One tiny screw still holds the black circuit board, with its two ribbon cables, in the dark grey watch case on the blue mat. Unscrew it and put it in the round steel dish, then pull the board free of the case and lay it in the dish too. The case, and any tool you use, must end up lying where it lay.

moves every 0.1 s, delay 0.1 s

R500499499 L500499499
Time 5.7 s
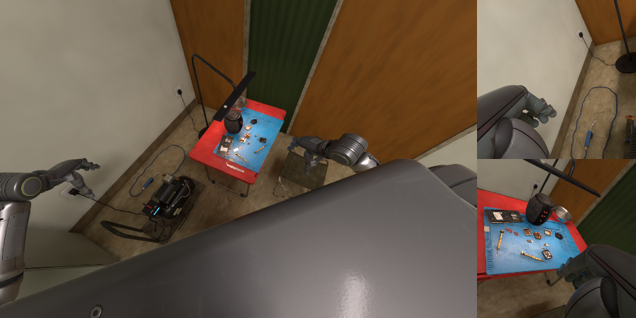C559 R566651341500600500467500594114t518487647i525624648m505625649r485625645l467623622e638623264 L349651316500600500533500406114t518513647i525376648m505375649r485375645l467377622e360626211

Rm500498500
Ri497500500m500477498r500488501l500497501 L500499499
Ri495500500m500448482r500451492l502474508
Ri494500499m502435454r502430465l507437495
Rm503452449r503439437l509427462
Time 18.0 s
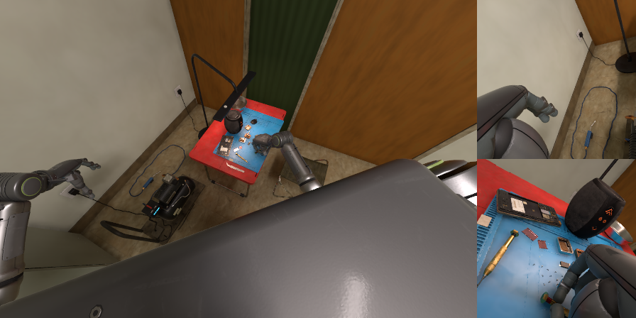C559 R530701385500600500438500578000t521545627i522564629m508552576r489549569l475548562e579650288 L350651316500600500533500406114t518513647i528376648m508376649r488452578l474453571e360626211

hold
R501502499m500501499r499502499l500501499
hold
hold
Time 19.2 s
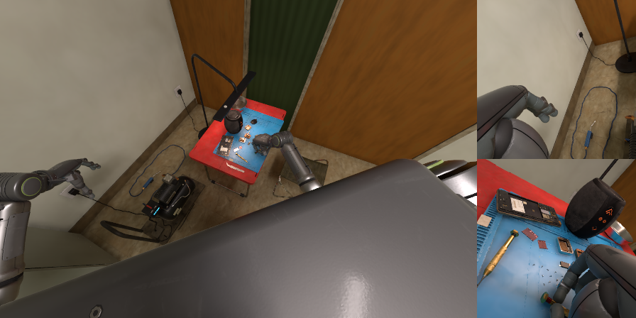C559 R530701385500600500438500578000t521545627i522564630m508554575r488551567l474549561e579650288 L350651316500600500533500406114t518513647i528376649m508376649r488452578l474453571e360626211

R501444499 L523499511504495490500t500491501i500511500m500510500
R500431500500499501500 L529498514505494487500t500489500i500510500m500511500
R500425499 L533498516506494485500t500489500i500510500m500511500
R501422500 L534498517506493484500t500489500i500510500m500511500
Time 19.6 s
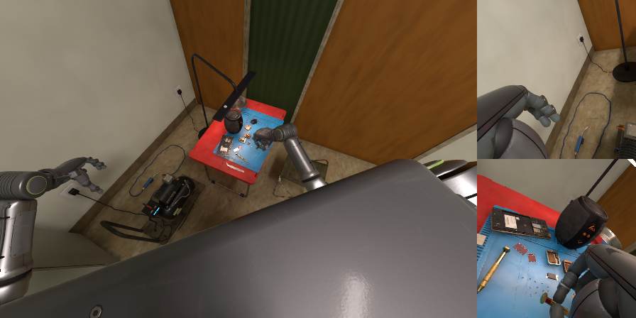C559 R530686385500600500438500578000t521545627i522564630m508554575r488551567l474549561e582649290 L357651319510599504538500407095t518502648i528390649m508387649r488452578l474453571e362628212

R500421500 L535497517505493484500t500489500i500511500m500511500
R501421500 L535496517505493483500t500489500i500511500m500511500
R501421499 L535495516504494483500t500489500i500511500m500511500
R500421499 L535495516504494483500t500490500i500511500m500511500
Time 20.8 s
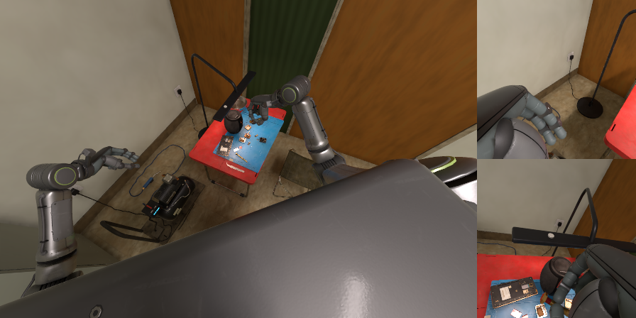C559 R513634380476596486450500587000t521545627i522564630m508554575r488551567l474549561e584636316 L392645336558578523554485417028t518468648i528422649m507422649r488452578l474453571e379640225

R456493489485511519500 L533487513502495482500t500498500i500501500m500501500r500499500l501500500
R457493489484511519500 L533487513502495482500m500501500r500500501
R457492488484511519500 L532486513501495482500i500498500r500500501
R458491488483511518500 L532485512501495482500
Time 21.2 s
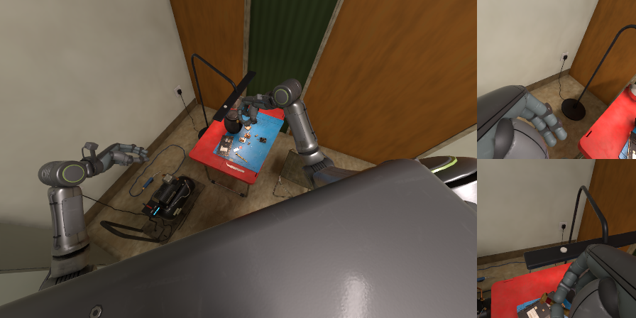C559 R499632377455586475460505591000t521545627i522564630m508554575r488551567l474549561e575639315 L402641340570565528554476420025t518466648i528423649m507423649r488452579l475453571e385643229

R459489488483511518500 L532484512501496482500
R459487488482510517500 L532483511500496482500
R460486488482510517500 L531482511500496482500
R460486489482509517500i501493495r500501499 L531482510500496482500
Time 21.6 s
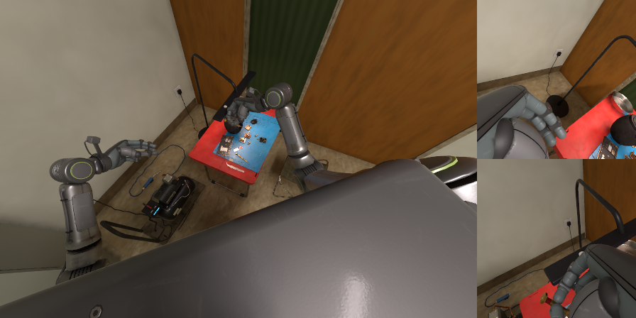C559 R487628373439572468468515593000t521545627i522564630m508554575r488551567l474549561e568641313 L411636343579553531553467422026t518466648i528422649m507423649r488452579l475453571e389645232

R462485489481509517500 L530482510500496482500
R462484488481509517500 L530481510499496482500
R463483488480509516500 L530480509499497482500
R463482488480508515500 L530480509498497482500
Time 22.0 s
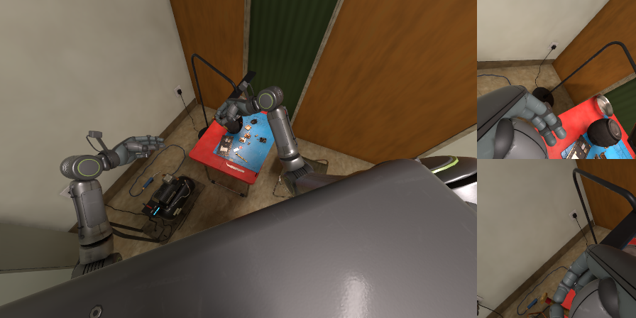C559 R474623370424553462473528592000t521545627i522564630m508554575r488552567l474549561e559643311 L421630347586537535549457424026t518466648i528422649m507423649r488452579l475453571e396647236

R464482489479508515500 L529479508498498482500
R465481489479507515500 L529479508498498482500
R466481489478507515500 L528479507498498482500
R467480488478506514500 L527479507498498483500
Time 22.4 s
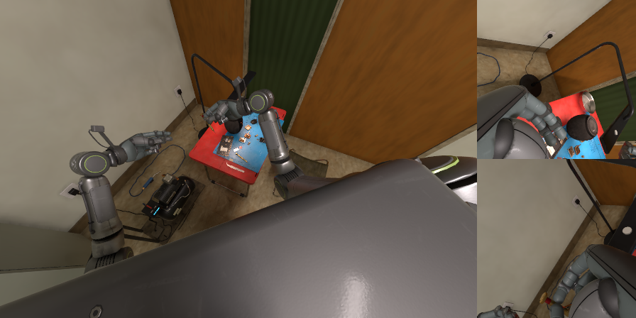C559 R461616366413528459474546585000t521545627i522564630m508554575r488552567l474549561e548644307 L431622350591518537540445427026t518466648i528422649m507423649r488452579l475453571e404648241

R469480489479506513500 L524481506498498484500
R472481489480505512500 L521483505498499486500
R476484491483504510500 L517486504499499488500
R482487492486503508500 L514488503499500491500
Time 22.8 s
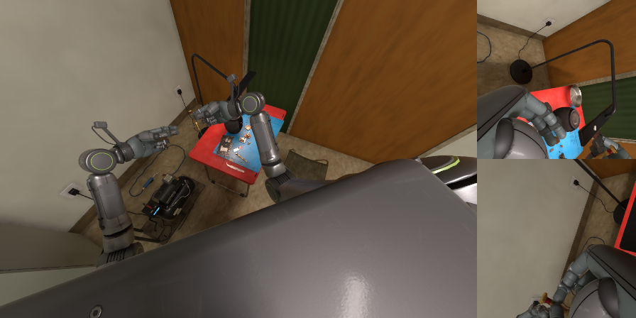C559 R451609363409507460472560575000t521545627i522564630m508554575r488552567l474549561e540644304 L438616352592504538532438429026t518466648i528422649m507423649r488452579l475453571e410649244

R488491495t500506498
R494495497495501503500 L505495500
L502497499500500499500
R500499499 L501498499
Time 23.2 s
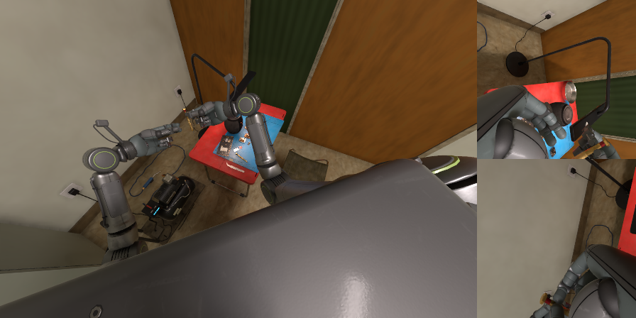C559 R448607362408500461470564571000t520545627i522564630m508554575r488552567l474549561e537644303 L440615353592500538529436429026t518466648i528422649m507423649r488452579l475453571e412649245

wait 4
L501499499
hold
hold
L507501499501499500500
L513504499502499500500
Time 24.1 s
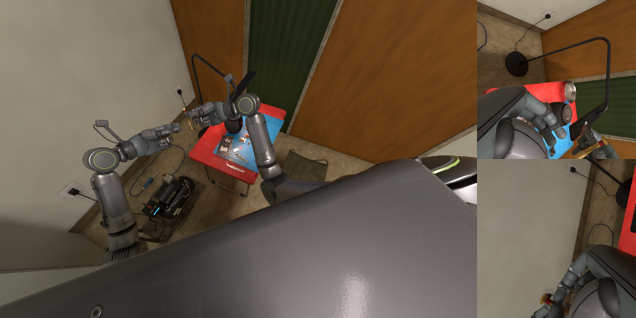C559 R448607362408500461470565570000t520545627i522564630m508554575r488552567l474549561e537644303 L440614352592500538529436429026t518466648i528422649m507423649r488452579l475453571e412649245

L520507500504499500500
L525508501504499500500
L525506503504499500500
L524503505
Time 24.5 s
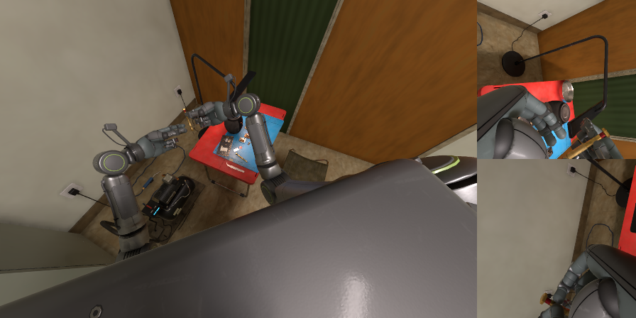C559 R448607362408500461470565570000t520545627i522564630m508554575r488552567l474549561e537644303 L447617353592498539530439427026t518466648i528422649m507423649r488452579l475453571e424651244

L520501506
L516500505
L510500503
L506499501
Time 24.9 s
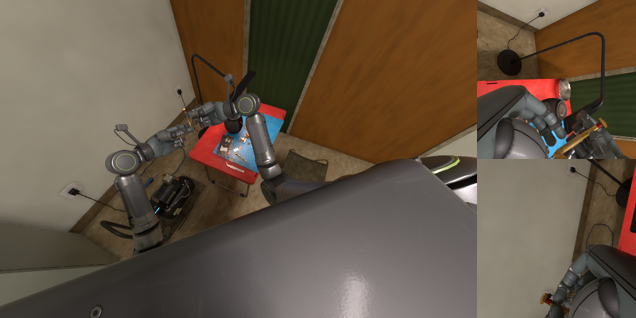C559 R448607362408500461470565570000t520545627i522564630m508554575r488552567l474549561e537644303 L452617355592498540530440426026t518466648i528422649m507423649r488452579l475453571e431652245

hold
L501499500
hold
hold
Lt500496500i500503500m500503500
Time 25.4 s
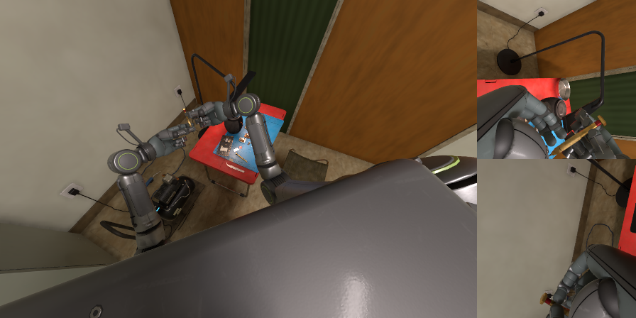C559 R448607362408500461470565570000t520545627i522564630m508554575r488552567l474549561e537644303 L453617355592498540530440426025t518465648i528423649m507423649r488452579l475453571e433651246

Lt500495500i500504500m500505500
Lt500495500i500504500
Lt500495500i500504500m500505500
Lt500496500i500504500m500505500
Lt500496500i500504500m500505500
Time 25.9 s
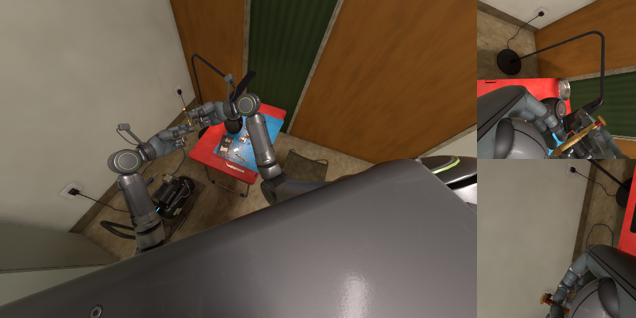C559 R448607362408500461470565570000t520545627i522564630m508554575r488552567l474549561e537644303 L452617355592498540530440426012t518459648i528428649m507429649r488452579l475453571e433651246

Lt500495500i500504500m500505500
Li500504500m500505500
Lt500495500i500504500m500505500
Lt499500500i500505500m500501500
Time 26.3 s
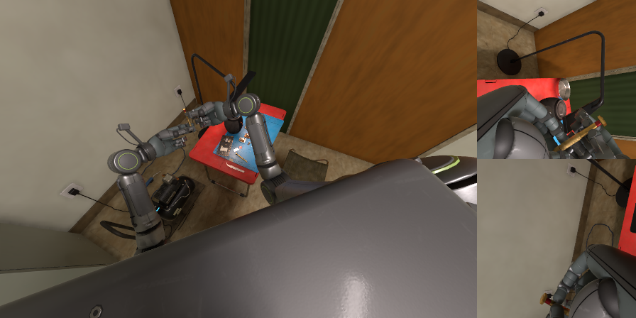C559 R448607362408500461470565570000t520545627i522564630m508554575r488552567l474549561e537644303 L452617355592498540530440426005t518456649i528432649m508434650r488452579l475453571e433651246

Lt500498499i500501500m500502499
Lt500493498i499502499m500503498r500500499l500500499
Lt501488496i499503498m500505497r500500496l500500497
Lt501487496i499504498m499506497
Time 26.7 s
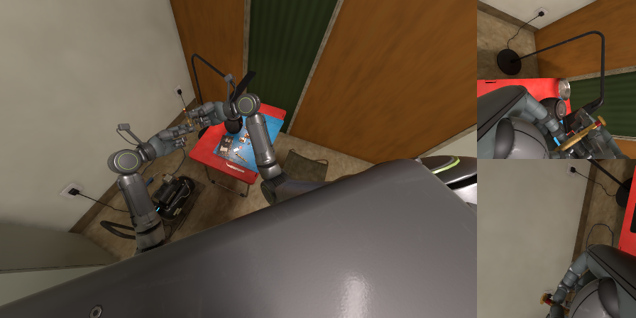C559 R448607362408500461470565570000t520545627i522564630m508554575r488552567l474549561e537644303 L452617355592498540530440426004t518456648i528433649m508435649r488452578l475453571e433651246

Lr500500496l501500497
Li499505499r500500497l501499497
Lr500500497l501499497
Lt501494498i499505498r500500497l501499497
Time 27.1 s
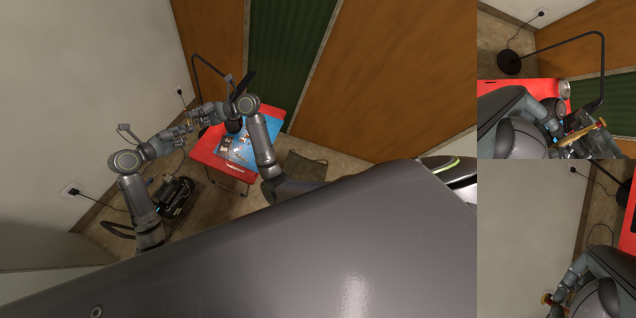C559 R448607362408500461470564570000t520545628i522565630m508554575r488552567l474549561e537644303 L453617355592498540530440426000t518449647i528434649m507439648r488452574l475453567e433651246

Lr500499497l500500497
Lr500499497
Lr500499497l500500497
Lt500495498r500499497
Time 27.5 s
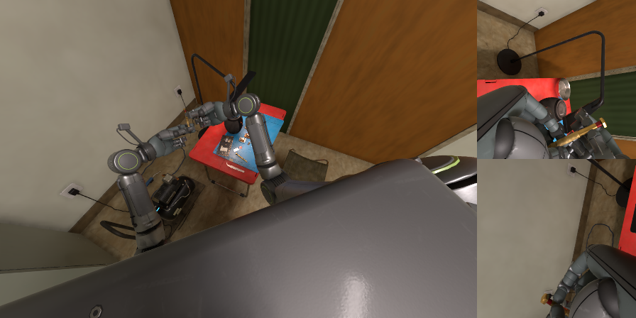C559 R448607362408499461470564570000t520545628i522565630m508554575r488552567l474549561e536644303 L453617355592498540530439426000t519449647i528435648m507439647r489452570l475452563e433651246

Ll500499498
Lr499499498
Lr499498499l500499499
Lt500495499l500499499
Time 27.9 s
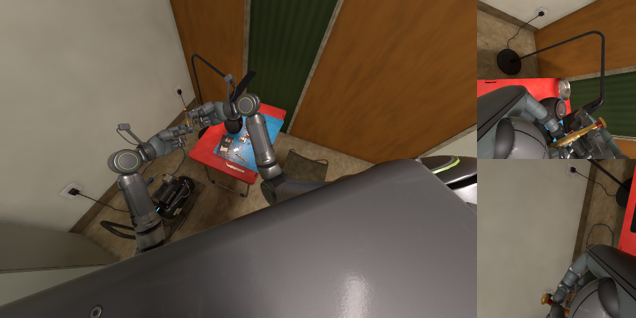C559 R448607362408499461470564570000t520545628i522565630m508554575r488552567l474549561e537644303 L453617355592498540530439426000t518449646i528436648m507439647r488451567l474451561e433651246

Lr500498499
hold
hold
hold
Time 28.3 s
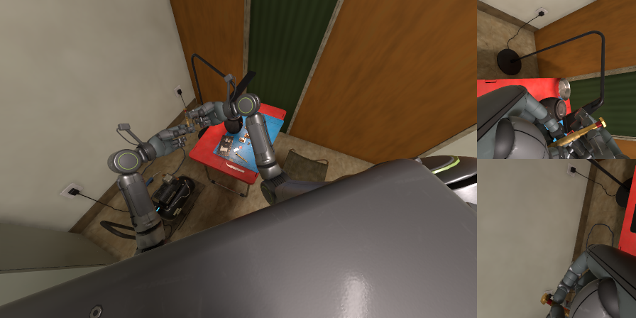C559 R448607362408500461470564570000t520545628i522565630m508554575r488552567l474549561e537644303 L453617355592498540530439426000t518449647i528436648m507439647r488449566l474451560e433651246

Lt500497499i500503500
Lt500499500i500501500m500501500
Lt500501500i500500499m500499500
Li500499499
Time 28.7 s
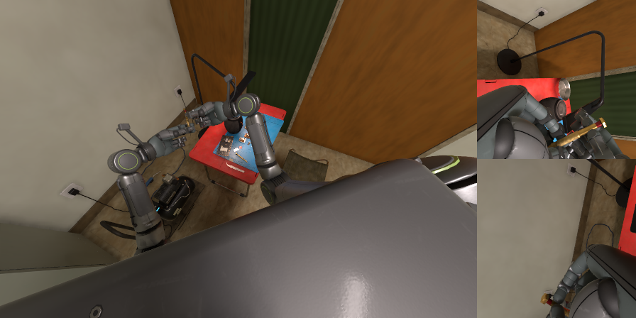C559 R448607362408500461470564570000t520545628i522565630m508554575r488552567l474549561e537644303 L453617355592498540530439426000t518450647i528435649m507439648r488449566l474451560e433651246

Lt500501500m500498500
Lt500501500i500498500
Lt500504500i500496500m500496500
Lt500510500i500492501m500491501r500501502l500501502
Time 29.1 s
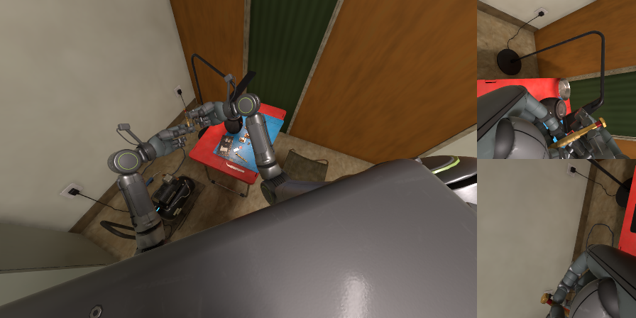C559 R448607362408500461470565570000t520545628i522565630m508554575r488552567l474549561e537644303 L453617355592498540530440426000t518452647i528433648m507436648r488449566l474451560e433651246

Lt500516500i500489501m500487501r500503507l501502506
Lt500512500i500491501r500502505l501502504
Lt500506501m501494501r500503505l501501507
Li500499500r500502504l501501505
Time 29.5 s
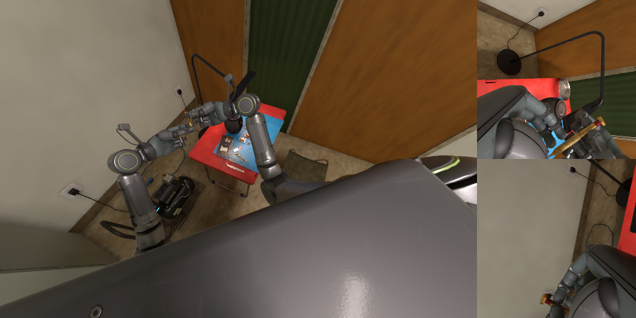C559 R448607362408500461470565570000t520546628i522565630m508554575r488552567l474549561e537644303 L452617355592498540530440426025t518466647i528422649m507424649r488451572l474453565e433651246

Lm501499500r500502504
Li500501500m500499500l500500502
Lr500500502l500500501
Lr500499502l500500501
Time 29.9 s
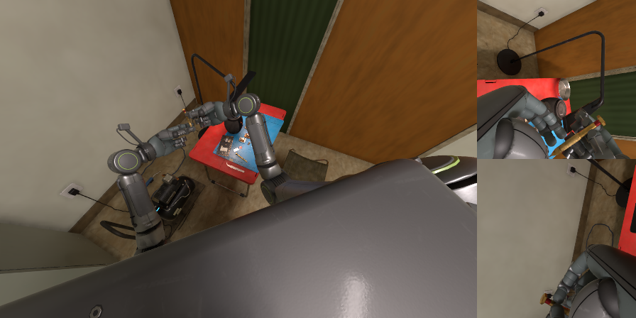C559 R448607362408500461470565570000t520546628i522565630m508554575r488552567l474549561e537644303 L452617355592498540530440426026t518466648i528422649m508423649r488453576l474453570e433651246

hold
hold
Lr500499501
L496499497
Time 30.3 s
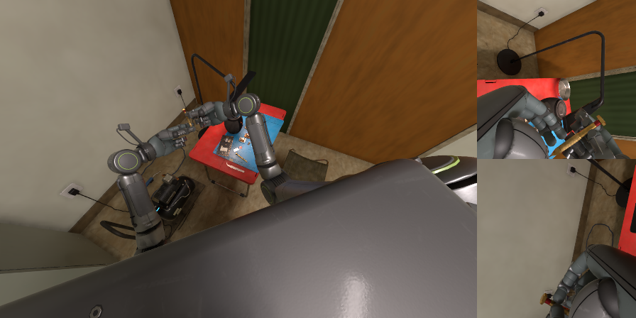C559 R448607362408500461470565570000t520546628i522565630m508554575r488552567l474549561e537644303 L452617355592498540530440426026t518466648i528423649m508423649r488453578l474453571e433651246

L487499493
L477500489
L473500487
L476500489
